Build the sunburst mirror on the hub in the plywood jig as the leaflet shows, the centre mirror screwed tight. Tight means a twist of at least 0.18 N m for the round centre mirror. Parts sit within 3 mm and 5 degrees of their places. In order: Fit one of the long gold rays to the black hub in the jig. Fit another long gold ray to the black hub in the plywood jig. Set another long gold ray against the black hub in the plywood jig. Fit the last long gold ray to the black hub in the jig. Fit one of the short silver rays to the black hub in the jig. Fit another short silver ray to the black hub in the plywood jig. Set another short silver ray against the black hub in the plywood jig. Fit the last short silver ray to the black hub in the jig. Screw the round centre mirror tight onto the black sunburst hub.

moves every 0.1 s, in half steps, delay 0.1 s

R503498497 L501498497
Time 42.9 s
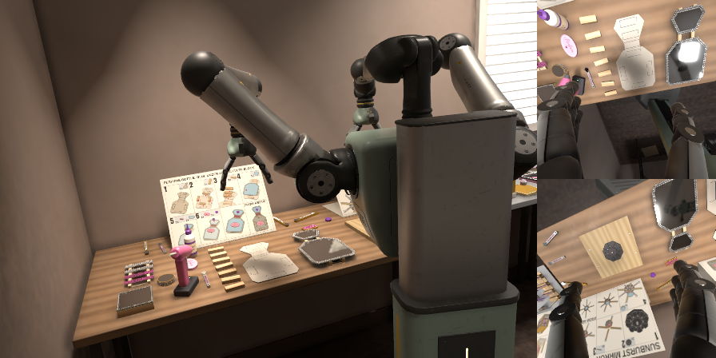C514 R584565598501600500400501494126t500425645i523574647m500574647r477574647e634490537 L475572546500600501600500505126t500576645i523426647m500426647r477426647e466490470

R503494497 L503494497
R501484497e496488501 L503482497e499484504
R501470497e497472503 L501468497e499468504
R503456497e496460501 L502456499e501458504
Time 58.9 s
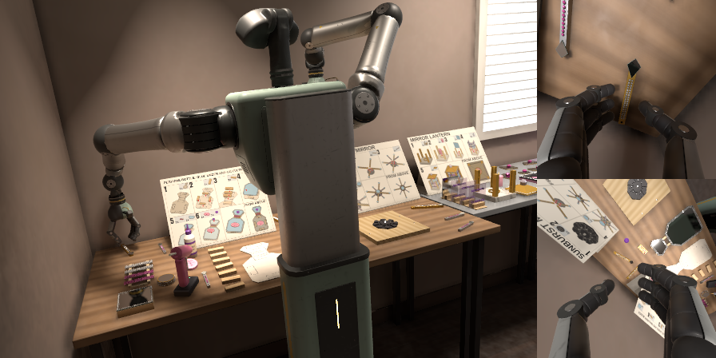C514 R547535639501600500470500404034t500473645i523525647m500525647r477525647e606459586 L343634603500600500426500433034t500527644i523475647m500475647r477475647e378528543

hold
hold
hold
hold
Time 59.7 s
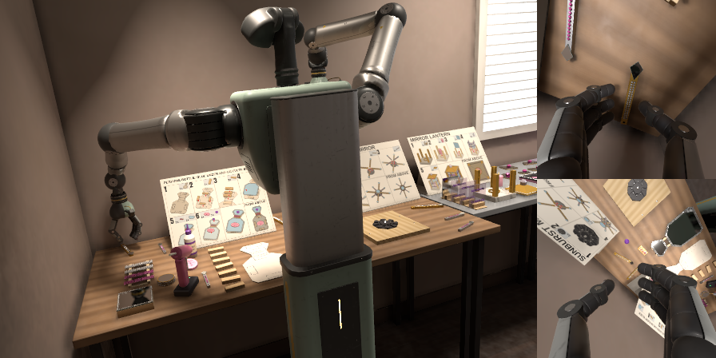C514 R550535639500600500470500405034t500473645i523525647m500525647r477525647e606458587 L345632603500600500426500433034t500527644i523475647m500475647r477475647e379528544

L489526504500512500500
L487534504500516500500
L491534503500512500500
L498530501
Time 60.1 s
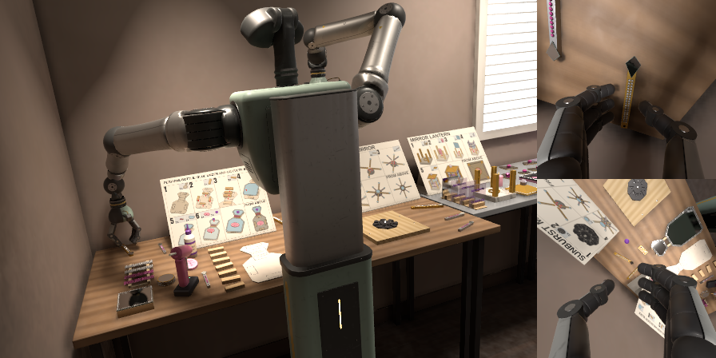C514 R549535639500600500470500405034t500473645i523525647m500525647r477525647e606458587 L342638604500600500420500440034t500527644i523475647m500475647r477475647e382533548

L501522497501502502500
L501516497
hold
hold
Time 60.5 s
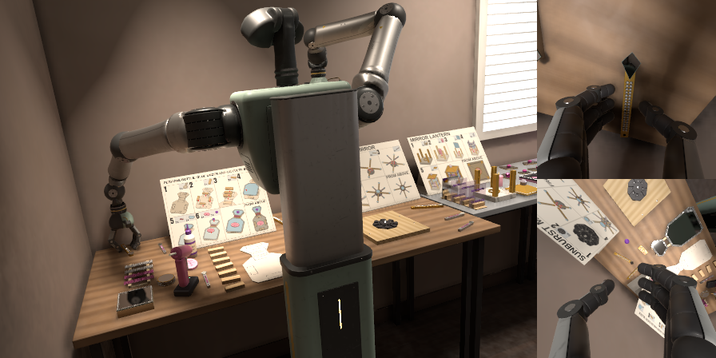C514 R549535639500600500470500405034t500473645i523525647m500525647r477525647e606458587 L341644604500600500419500442034t500527644i523475647m500475647r477475647e384537551

hold
L503498497
hold
L501500497
L501502497
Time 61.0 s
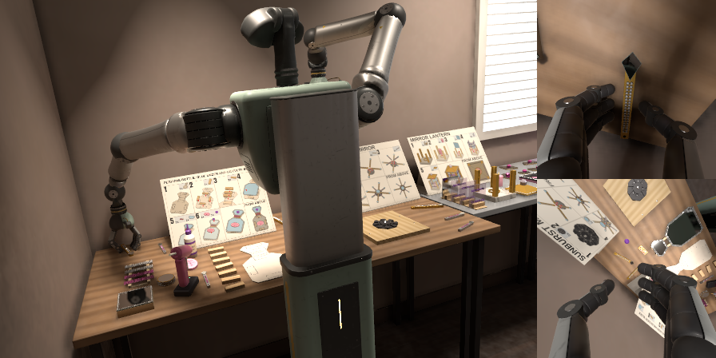C514 R549535639500600500470500405034t500473645i523525647m500525647r477525647e606458587 L341644604500600500419500442034t500527644i523475647m500475647r477475647e384537551

L503504497
hold
hold
L500502500t500497500i500503500m500503500r500503500
L500498500t500494500i500507500m500507500r500507500
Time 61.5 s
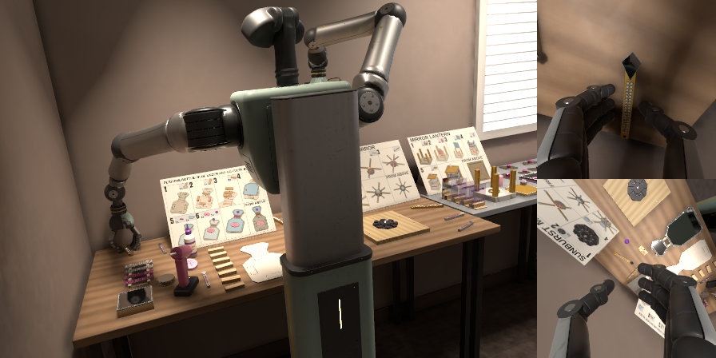C514 R550535639500600500470500405034t500473645i523525647m500525647r477525647e606458587 L341644604500600500419500442034t500527645i523475646m500475646r477475646e384537551

L500498500t500491500i500510500m500510500r500510500
Lt500489500i500511500m500511500r500511500
Lt500489500i500505500m500505500r500505500
Lt500496500i500505500m500505500r500505500
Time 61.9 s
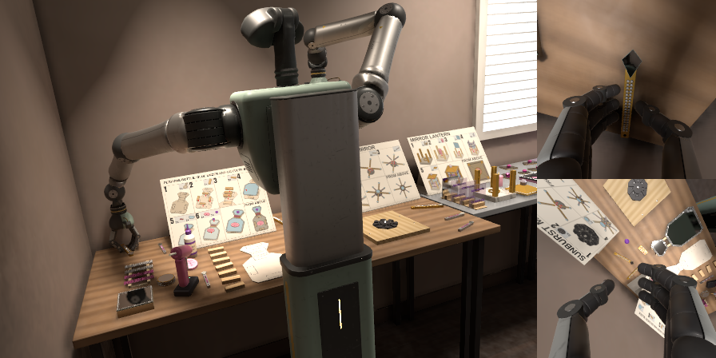C514 R549535639500600500470500405034t500473645i523525647m500525647r477525647e606458587 L341644605500600500419500442018t500520645i523484647m500484647r477484647e385538552

Li500504500m500504500r500504500
Lt500493497i500505498m500505498r500505498
Lt500482492i500509496m500509496r500509496
Lt500475486i500512494m500512494r500512494
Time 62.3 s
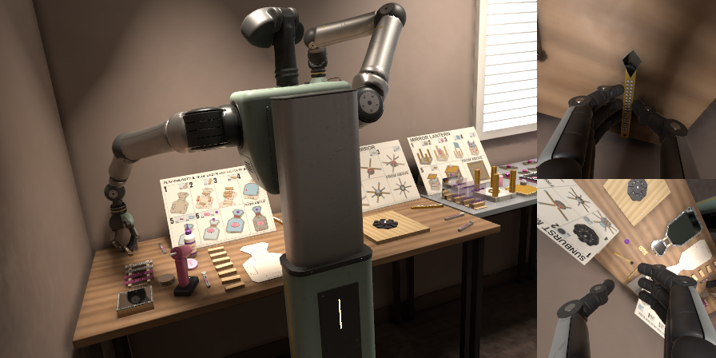C514 R549535639500600500470500405034t500473645i523525647m500525647r477525647e606458587 L341644605499600500419500442010t500516645i523488646m500488646r477488646e385538552

Lt500476487m500511495r500511495
Lt500476487i500512495m500512495r500512495
Lt500477488i500513495
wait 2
L501486497
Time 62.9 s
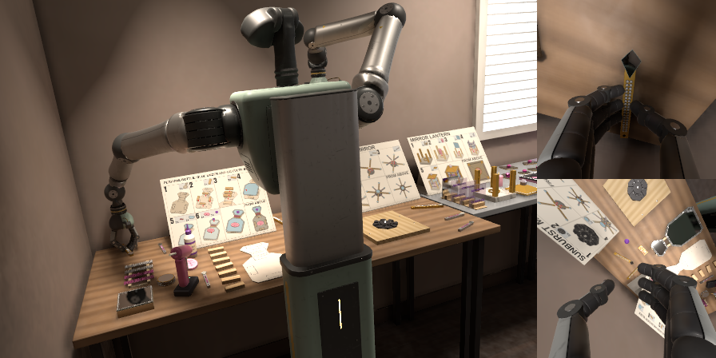C514 R549535639500600500470500405034t500473645i523525647m500525647r477525647e606458587 L341644605500600500419500442008t500514644i523488646m500488646r477488646e385538552

L501472497
L501458497
L506452494
L527460480
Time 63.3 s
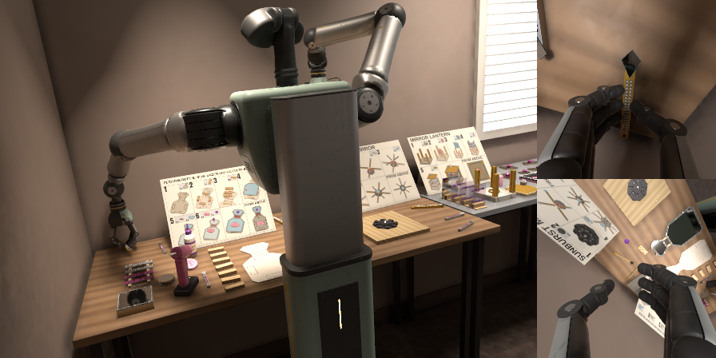C514 R549535639500600500470500405034t500473645i523525647m500525647r477525647e606458587 L341640604499600500419500442008t500514644i523488646m500488646r477488646e383534550

L550474460
L568482445500502500500
L580482437e467476416
L586484435e476478422
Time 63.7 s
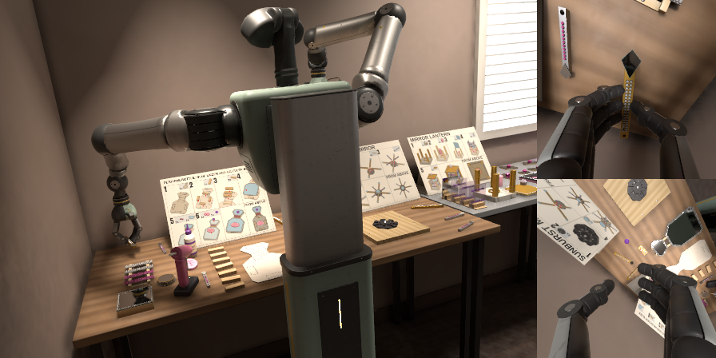C514 R549535639500600500470500405034t500473645i523525647m500525647r477525647e606458587 L350634597499600500419499442008t500514644i523488646m500488646r477488646e375528536

L588486435e482490428
L588488435499502498500e486498433
R502500499 L586490435e492500439
L586492435e493502448
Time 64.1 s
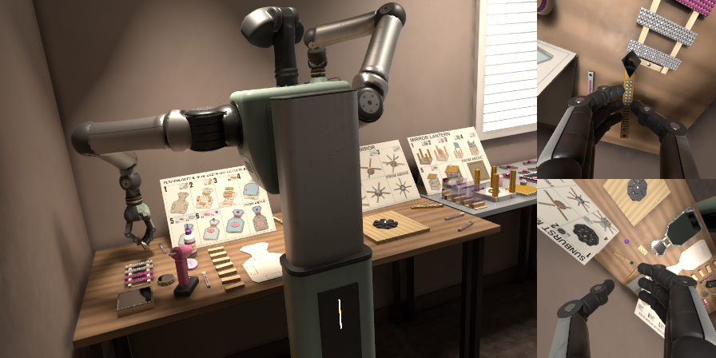C514 R549535639500600500470500405034t500473645i523525647m500525647r477525647e606458587 L368631584499600500418499443008t500514644i523488646m500488646r477488646e371524518

L586492435499502498500
L587494433
L588494435
L588496441500502500500
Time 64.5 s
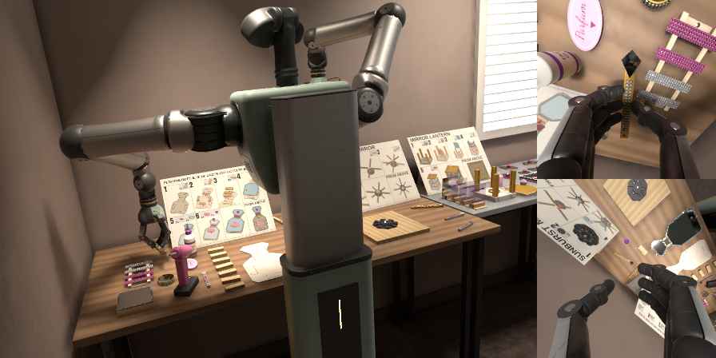C514 R549535639500600500470500405034t500473645i523525647m500525647r477525647e605458587 L386630570500600500418500443008t500514644i523488646m500488646r477488646e370525506

L591498444
L594500454
L597500463499502498500e498500532
L595502474
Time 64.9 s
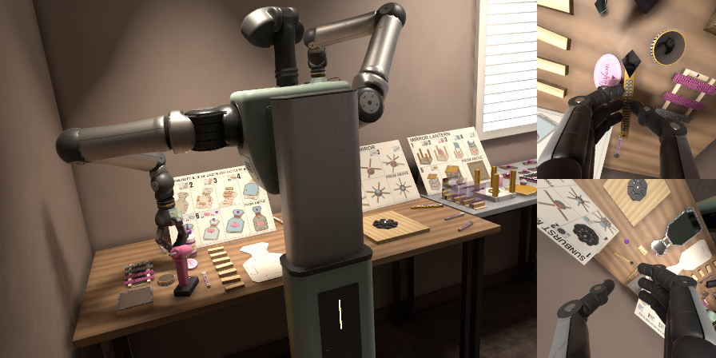C514 R549535639500600500470500405034t500473645i523525647m500525647r477525647e605458587 L406629558499600500417500444008t500514644i523488646m500488646r477488646e370527503

L589500487500504500500
L590500497500506500500
L592498505499508498500
L596498510499510498500e535506630
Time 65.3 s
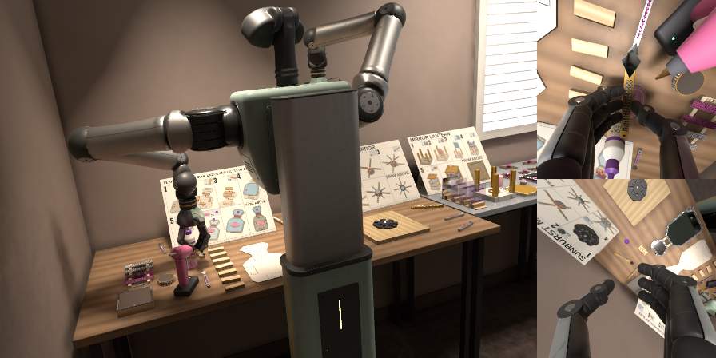C514 R549535639500600500470500405034t500473645i523525647m500525647r477525647e605458587 L425630555499600501415500447008t500514644i523488646m500488646r477488646e371528518

L601498512500510500500
L604500514500508500500
L606500515499508498500e585512638
L604500515499508498500e602496634
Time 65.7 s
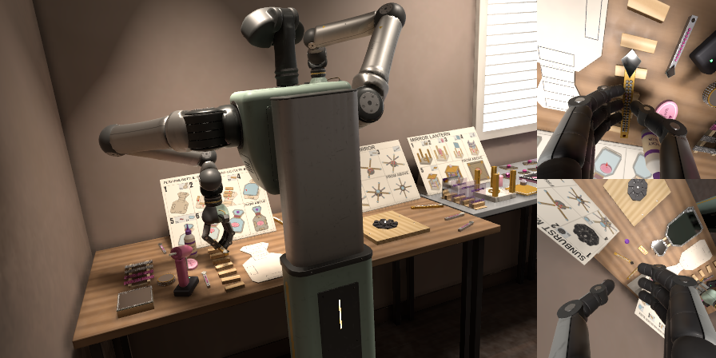C514 R549535639500600500470500405034t500473645i523525647m500525647r477525647e605458587 L444630558499600500412500452008t500514644i523488646m500488646r477488646e381530548

Re497500503 L603502516500508500500e611494623
L602502514500508500500e615498603
L604500515500510500500e622486592
L604504514500508500500e624492574
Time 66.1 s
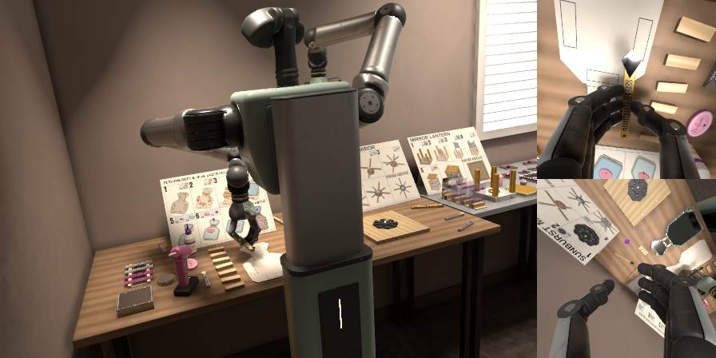C514 R550535639500600500470500405034t500473645i523525647m500525647r477525647e605458587 L470630563500600500409500458008t500514644i523488646m500488646r477488646e405530575

L601502517500508500500e611504553
L600502515499508498500e607492542
L593502513499508498500e608480531
L578502512502506499500e585490522
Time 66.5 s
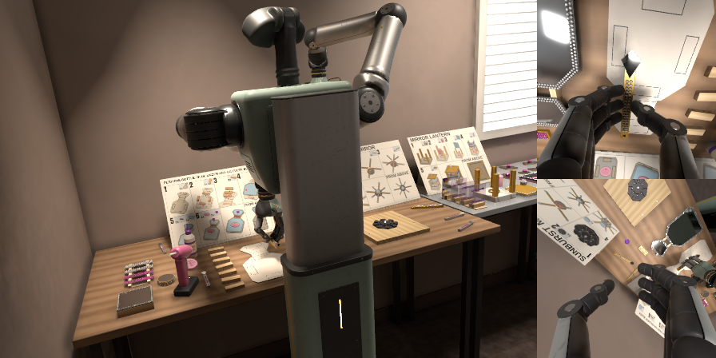C514 R550535639500600500470500405034t500473645i523525647m500525647r477525647e605458587 L490631566499600500407499463008t500514644i523488646m500488646r477488646e431528589

L559500507502504499500e557500512
L539500504499504498500
L522500503
L511500501
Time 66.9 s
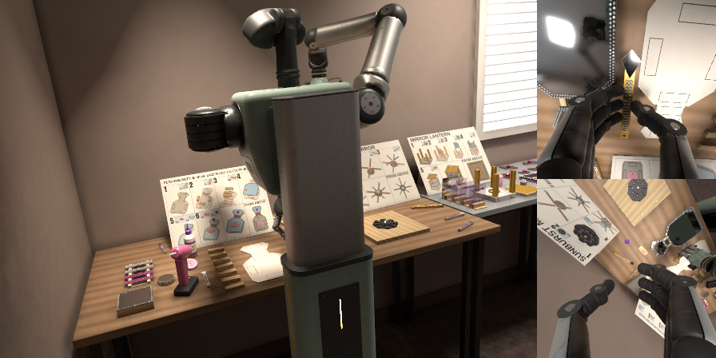C514 R550535639500600500470500405034t500473645i523525647m500525647r477525647e605459587 L506632569500600500406500467008t500514644i523488646m500488646r477488646e446527592

hold
hold
hold
hold
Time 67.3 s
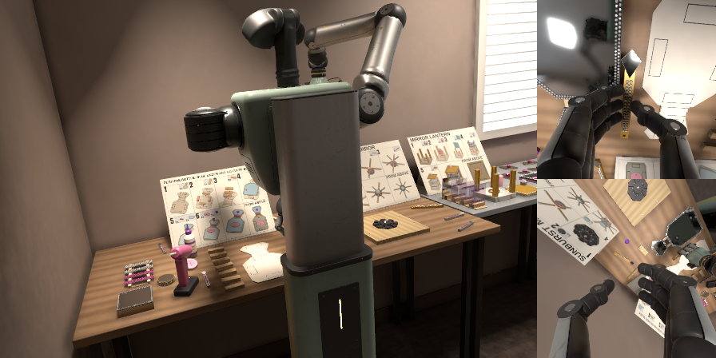C514 R550535639500600500470500405034t500473645i523525647m500525647r477525647e605459587 L508632569500600500405500468008t500514644i523488646m500488646r477488646e447527592

hold
L495498497
Lt500478489i500514494m500513495r500513495
L496500499
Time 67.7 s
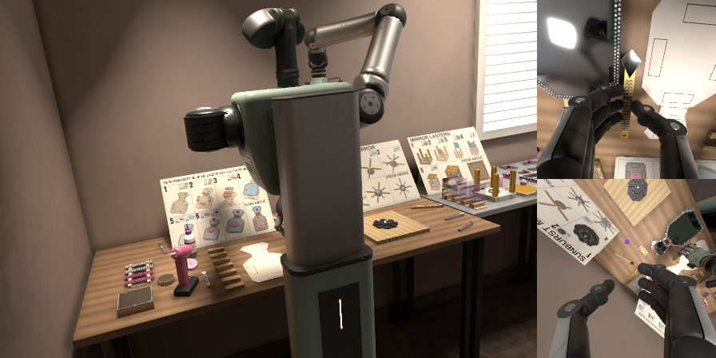C514 R550535639500600500470500405034t500473645i523525647m500525647r477525647e605459587 L508632569500600500405500468008t500514644i523488646m500488646r477488646e447527592

L497500499
hold
hold
B500497500
B498490500
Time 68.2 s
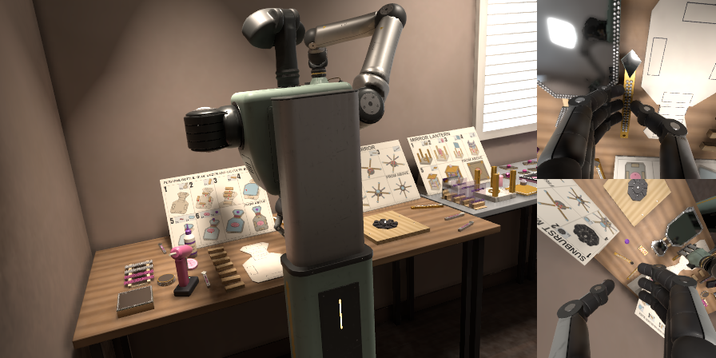C514 R550535639500600500470500405034t500473645i523525647m500525647r477525647e605459587 L507632569500600500405500468008t500514644i523488646m500488646r477488646e446527592

B496481500
L506498498501500502500 B494472500
B493464500
B491456500
